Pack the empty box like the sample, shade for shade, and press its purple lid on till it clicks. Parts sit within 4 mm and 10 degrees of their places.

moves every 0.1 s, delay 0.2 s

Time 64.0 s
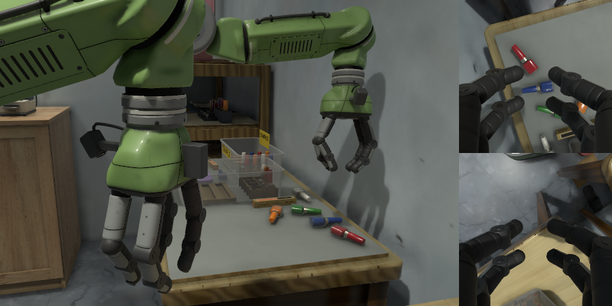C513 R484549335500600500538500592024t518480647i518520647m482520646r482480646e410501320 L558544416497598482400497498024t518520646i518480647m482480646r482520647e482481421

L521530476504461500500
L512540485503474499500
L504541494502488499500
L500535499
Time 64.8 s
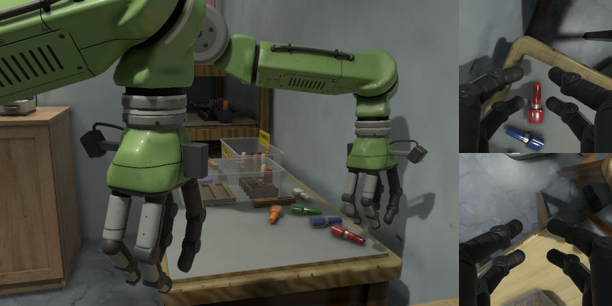C513 R484549335500600500538500592024t518480647i518520647m482520646r482480646e410501320 L568565404507599490420499440024t518520646i518480647m482480646r482520647e489485412

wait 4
L499499500
hold
hold
L498505500i500501500m500501500r500499500
L497511500t500496499i500507498m500506498r500493498
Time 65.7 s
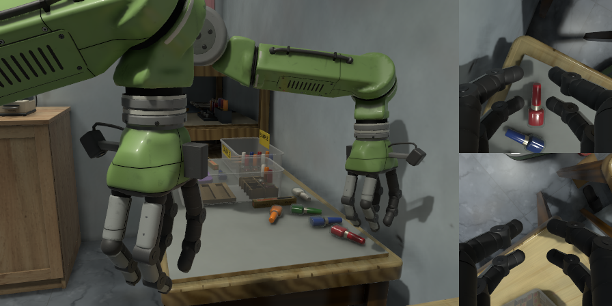C513 R484549335500600500538500592024t518480647i518520647m482520646r482480646e410501320 L568566404507599490420500440024t518520646i518480647m482480646r482520647e488486413

L497516500t500499500i500502500m500502500r500498500
L498516499t500498499i500503499m500503499r500497499
L499515499t500496499i500506498m500506498r500494498
L499514499t500500501i500501500m500500501r500499500
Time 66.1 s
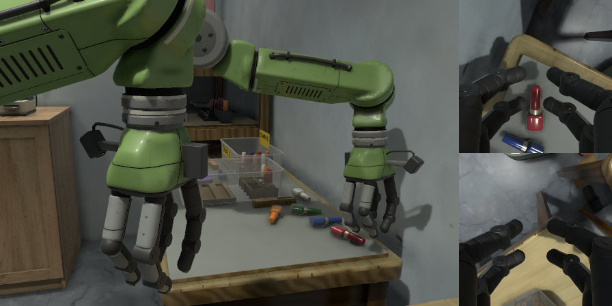C513 R484549335500600500538500592024t518480647i518520647m482520646r482480646e410501320 L568570404507599490420500440018t518518646i518484646m482483646r482516646e489487413

L499509499t500498500i500504499m500504499r500496499
L498506500t500502501i500496502m500496502r500505502
hold
hold
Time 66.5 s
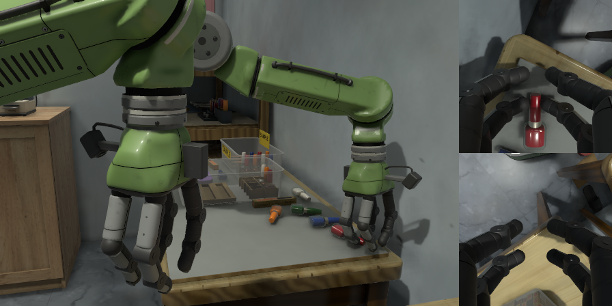C513 R484549335500600500538500592024t518480647i518520647m482520646r482480646e410501320 L568576404507599490420500440015t518517646i518486645m482485646r482514645e490488412

Lm500496501
L499500499r500503501
Lm500496501r500503501
Lr500504501
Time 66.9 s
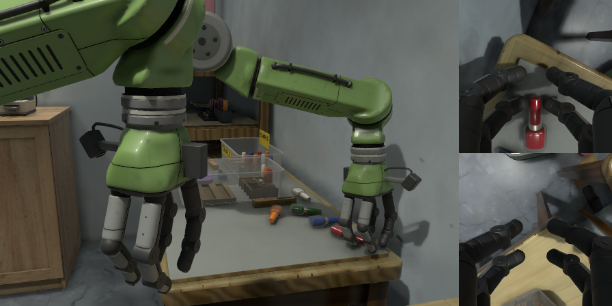C513 R484549335500600500538500592024t518480647i518520647m482520646r482480646e410501320 L568576404507599490420500440019t518518646i518483647m482484646r482516646e490488412

L499500499500499500500t500498500i500503500m500500501r500500501
Lt500496500i500505500m500503501r500497501
L499500499500499500500t500496500i500505500
L499500499500499500500t500496500i500505500m500505500r500495500
Lt500496500i500505500m500506499r500494499
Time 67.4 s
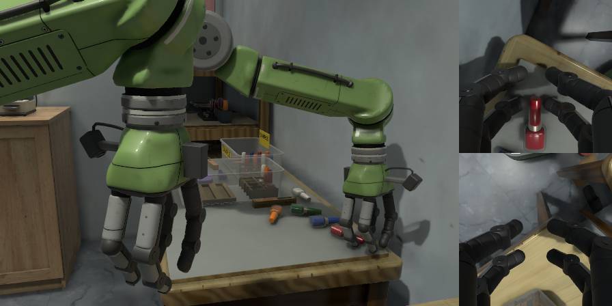C513 R484549335500600500538500592024t518480647i518520647m482520646r482480646e410501320 L568576404507599491421500439015t518516646i518485647m482484647r482516647e491488412

Lt500496500i500505500m500507499r500494499
Lt500496501i500505500m500501500r500499500
Lt500496501i500505500
Lt500495500i500504500
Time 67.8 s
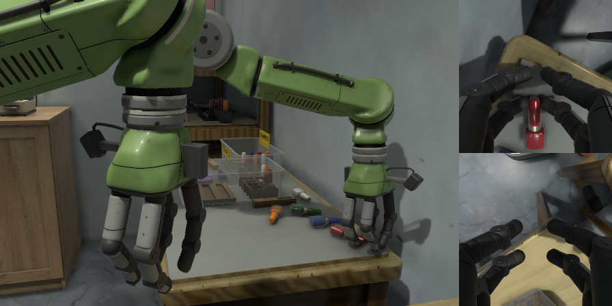C513 R484549335500600500538500592024t518480647i518520647m482520646r482480646e410501320 L568576404507599491421500439004t518511646i518490647m482486647r482512647e491488412

Lt500499499i500502499m500504499r500497499
Lm500504499
L498497500t500500499
L498494500
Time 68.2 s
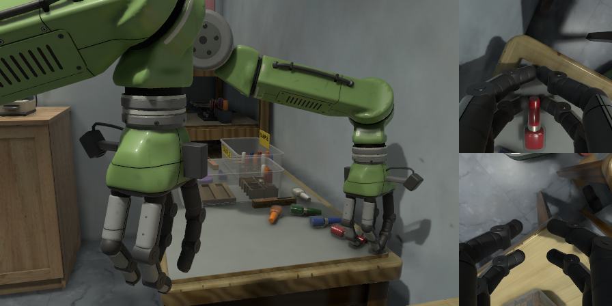C513 R484549335500600500538500592024t518480647i518520647m482520646r482480646e410501320 L568576403507599491421500439000t518508647i518494647m482486647r482512647e491488412

Re501499500 L498490501501500501500e499500499
L497487501503500502500e501499497
L497484502505500504500
L497483503507500506500
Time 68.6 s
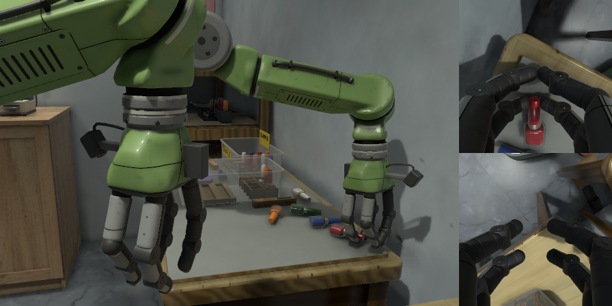C513 R484549335500600500538500592024t518480647i518520647m482520646r482480646e410501320 L568574404506599492421500439000t518508647i518494646m482486647r482512647e490488412

L496484503508500507500
L494486504509500507500
L494490504508500507500
L495492504506500505500
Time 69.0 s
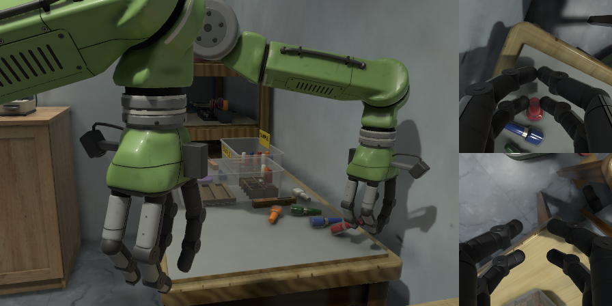C513 R484549335500600500538500592024t518480647i518520647m482520646r482480646e410501320 L567568405498600502421500439000t518508647i518494646m482487647r482512647e493483410

L496495502503500503500
L497497501
hold
hold
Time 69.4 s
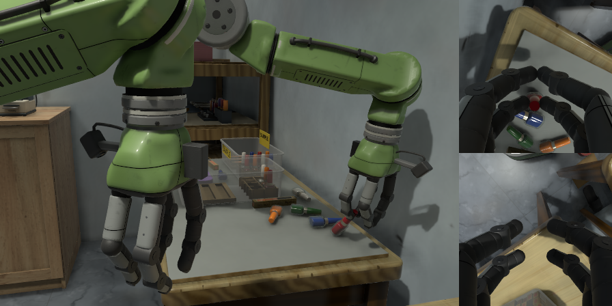C513 R484549335500600500538500592024t518480647i518520647m482520646r482480646e409501320 L565566407492599509421500438000t518508647i518494646m482487647r482512647e497479408

Lt500498499i500503499m500505498r500495498
L498497500t500494497i500508496m500510496r500490496e498503499
L497487500t500491496i500512494m500515494r500485494e496507500
L496477500500501500500t500494498i500508496m500510496r500490496
L494466500499509499500t500498499i500503499m500505498r500495498
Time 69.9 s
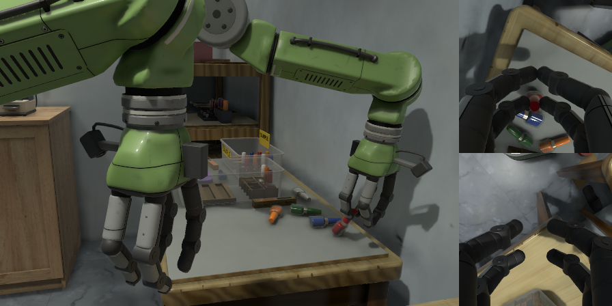C513 R484549335500600500538500592024t518480647i518520647m482520646r482480646e409501320 L565565407492599509421500439000t518507646i518495646m482488647r482511647e495480408

L490460501498518498500r500495498
L485459507497527498500t500499499i500503499
L481463513496532499500t500498499m500506498
L478472519495534500500
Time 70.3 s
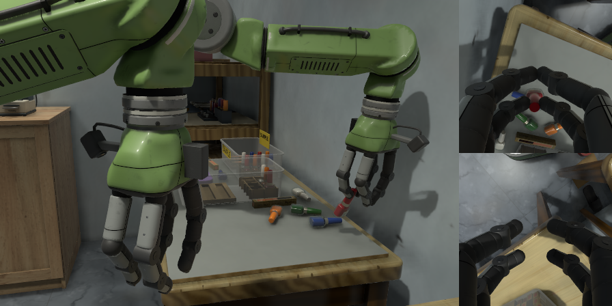C513 R484549335500600500538500592024t518480647i518520647m482520646r482480646e409500320 L563553407495600509414500449000t518508646i518495646m482487647r482511647e490481409

L477480523494535500500
L476489526494535501500
L477493527495535501500
L477497526495535502500
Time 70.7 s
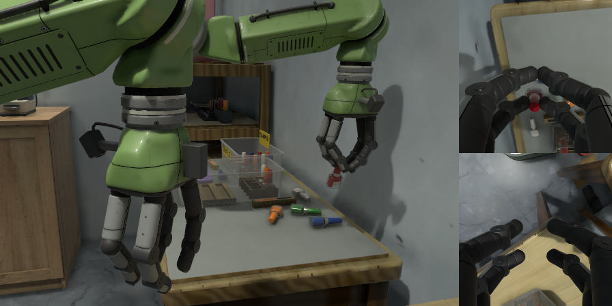C513 R484549335500600500538500592024t518480647i518520647m482520646r482480646e410500320 L556541415500600503400500494000t518508646i518495646m482487647r482511647e478484414

L478498526495535503500
L479498526495534503500
L480498526495534504500
L481499526496534504500
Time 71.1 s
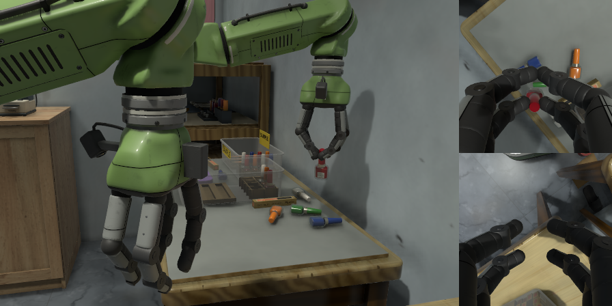C513 R484549335500600500538500592024t518480647i518520647m482520646r482480646e410501320 L547539426498600496410500543000t518508646i518495646m482487647r482511647e472486420

L481498526497535504500
L482498526497534505500t500497499
Re501501500 L483498526498534506500e504490509
L483499526498534506500
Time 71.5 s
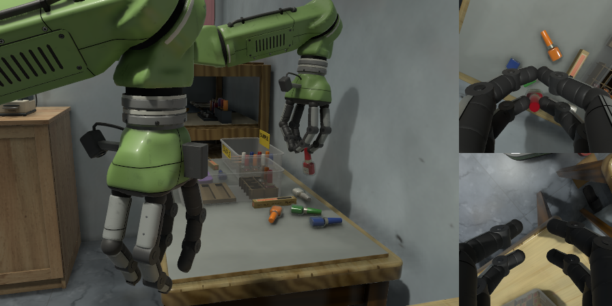C513 R484549335500600500538500592024t518480647i518520647m482520646r482480646e410501320 L539539437489599493441500581000t518508646i518495646m482487647r482511647e471487425

L484498526499534505500
L484499526500534505500
L485497526501535506500
L484498525501535506500
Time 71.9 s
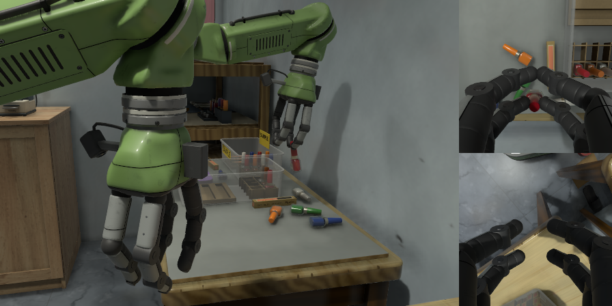C513 R484549335500600500538500592024t518480647i518520647m482520646r482480646e410501320 L533538449479598497486500599000t518508646i518495646m482487647r482511647e472485429

L484498526502534506500t500498499
L484499526503534505500
L484499527503534505500
L484499528503534505500
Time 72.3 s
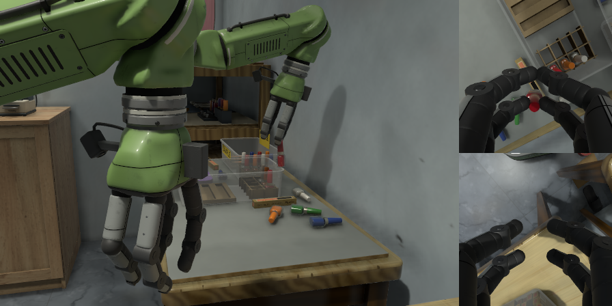C513 R484549335500600500538500592024t518480647i518520647m482520646r482480646e410501320 L527538461473596511536499593000t518508646i518495646m482487647r482511647e471489430

L483500529504534505500
L482504530505535504500t500497499
L482510529505534503500
L485518523505530502500
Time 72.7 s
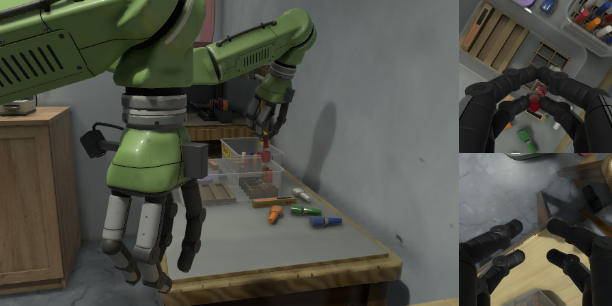C513 R484549335500600500538500592024t518480647i518520647m482520646r482480646e410501320 L521538475478593530579499561000t518508646i518495646m482487647r482511647e464505431

L490524516505525502500
L495524508503515501500t500498499
L498520502501507501500
L499511499
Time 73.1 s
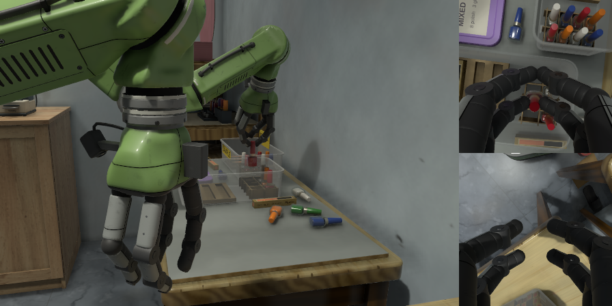C513 R484549335500600500538500592024t518480647i518520647m482520646r482480646e410501320 L516547485489590543597499526000t518508646i518495646m482487647r482511647e456517429

hold
L499499498
hold
L499499499
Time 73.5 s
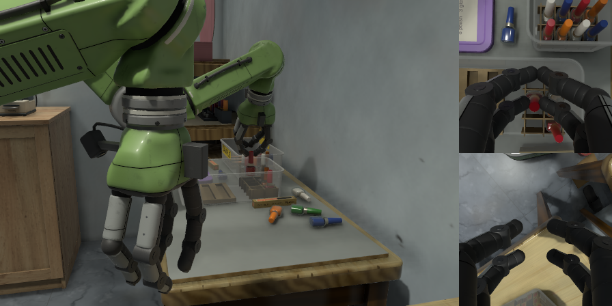C513 R484549335500600500538500592024t518480647i518520647m482520646r482480646e410501320 L516551485490590543597500523000t518508646i518495646m482487647r482511647e455518429

Lt500497499
L499501500500500499500
L499505500498499498500
L499508500498499497500
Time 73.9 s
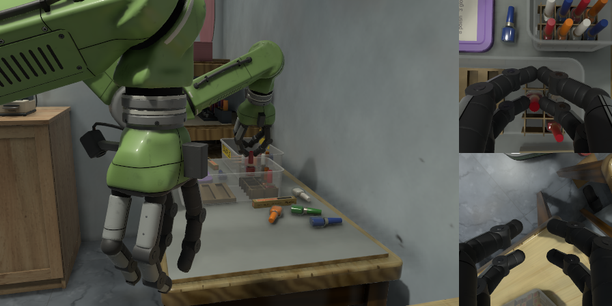C513 R484549335500600500538500592024t518480647i518520647m482520646r482480646e410501320 L516551485490590543597500522000t518508646i518495646m482487647r482511647e455518429

L498508499499499498500t500498499
L497508499500500498500
L497509499501500497500
L497510499501500496500
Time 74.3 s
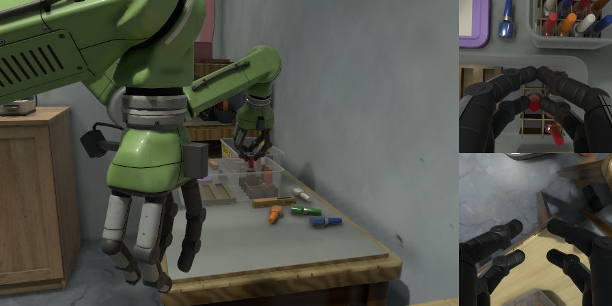C513 R484549335500600500538500592024t518480647i518520647m482520646r482480646e410501320 L516555485492591541597498524000t518508646i518495646m482487647r482511647e454519429

L497510499501500497500
L498508499
L499505499500500499500
hold
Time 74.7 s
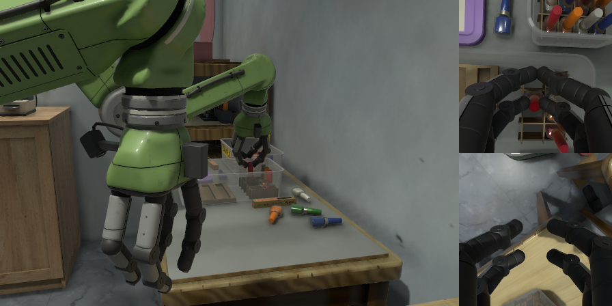C513 R484549335500600500538500592024t518480647i518520647m482520646r482480646e410501320 L515559485496591542597493524000t518508646i518495646m482487647r482511647e450521427

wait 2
Lt500497499
hold
L499499498
Lt500498499
L499498499
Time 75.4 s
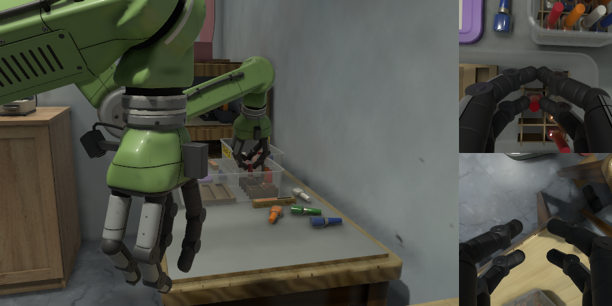C513 R484549335500600500538500592024t518480647i518520647m482520646r482480646e410501320 L515560485497591542597493524000t518508646i518495646m482487647r482511647e449521427

hold
hold
hold
L499500499t500499499i500502499m500505498r500495498
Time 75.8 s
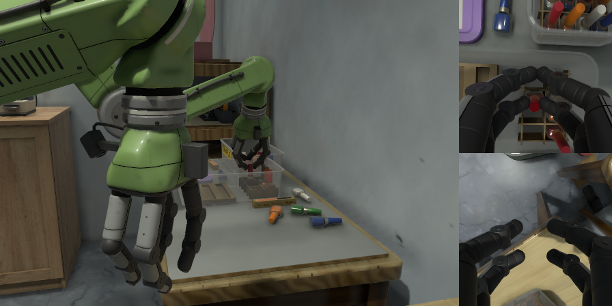C513 R484549335500600500538500592024t518480647i518520647m482520646r482480646e410501320 L515560485497591542597493524000t518508646i518495646m482487647r482511647e449521427

Lt500503500i500496500m500502499r500499499
Lt500507501i500491501m500498500r500504500
Lt500508501i500489501m500496500r500505500
L499498500r500505500
L499497500r500503500
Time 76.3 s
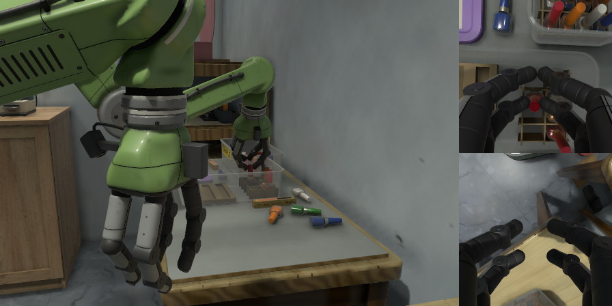C513 R484549335500600500538500592024t518480647i518520647m482520646r482480646e410501320 L515560485497591542597493524003t518511646i518492646m482487647r482513647e449521427

Lr500501500
L499498499
hold
hold
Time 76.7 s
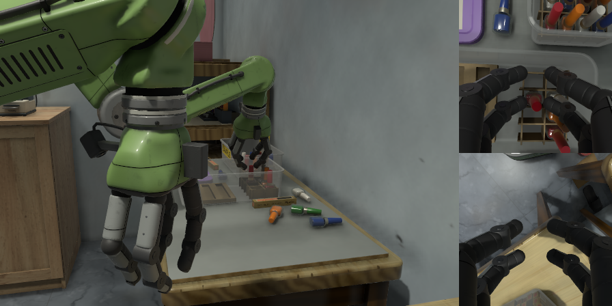C513 R484549335500600500538500592024t518480647i518520647m482520646r482480646e410501320 L515560485497591542597493524017t518517647i518483647m482483647r482517647e450521427

L498488499500498500500t500503500i500497500m500497500r500503500
L497476498500494500500
L498470495500484500500
L500470490500473500500
L507474484499463500500
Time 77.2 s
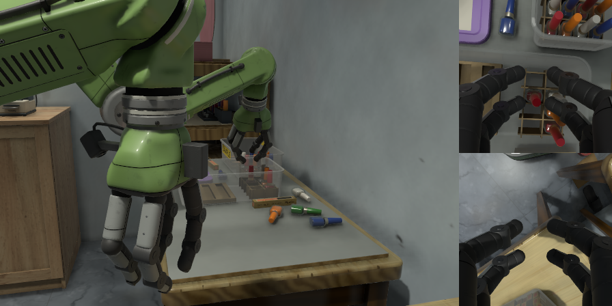C513 R484549335500600500538500592024t518480647i518520647m482520646r482480646e410501320 L515554484494591542595492530022t518519647i518481647m482481647r482519647e451520428

L512479479499458501500
L515486477499456501500
L515491476499456500500
L514495476499456500500
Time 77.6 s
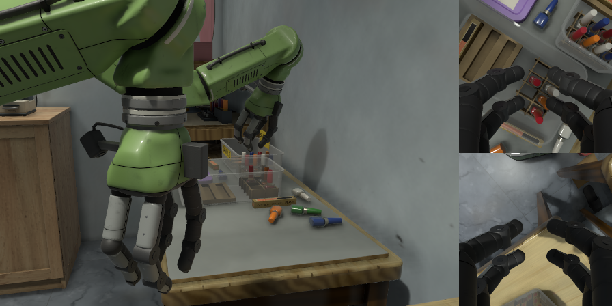C513 R484549335500600500538500592024t518480647i518520647m482520646r482480646e410501320 L517544477474591532568493573023t518519647i518480647m482480647r482520647e462510430

L514497476499456500500
L515499477499455499500
L515500478499455499500
L515500478499455499500e516475512
